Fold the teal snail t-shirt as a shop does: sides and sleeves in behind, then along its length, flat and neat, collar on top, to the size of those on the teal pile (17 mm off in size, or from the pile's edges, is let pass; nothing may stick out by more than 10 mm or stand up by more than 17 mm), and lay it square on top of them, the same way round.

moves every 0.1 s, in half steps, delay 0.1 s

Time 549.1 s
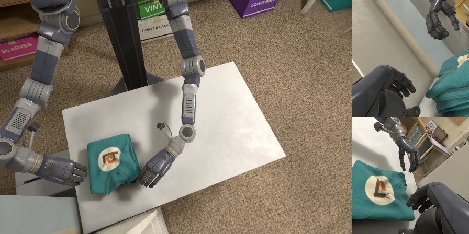C568 R415694273511599498597489479041t515520624i521576625m504577626r488577622l473579610e371680343 L475711269453571447547571553025t515473624i521433625m504432625r488433621l473430609e523690384

R496498498498500489500t500499500i500499500m500498500
R498498501
hold
R501498502
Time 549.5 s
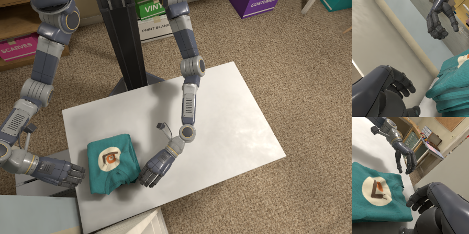C568 R414694272517598497596483479040t515520624i521574625m504574625r488575622l473577610e371681344 L475711269453571447547571553025t515473624i521433625m504432625r488433621l473430609e523690384

hold
hold
R500500500499500496500
R499502498498500494500
R497504495499500491500e497500502
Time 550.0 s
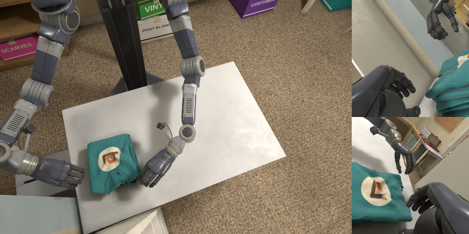C568 R414694271519598497596481479040t515519624i521574625m504574625r488575622l473577610e371681344 L475711269453571447547571553025t515473624i521433625m504432625r488433621l473430609e523690384

R497504492497502488500
R497506492496502486500
R497508492496502486500
R498510489496502483500
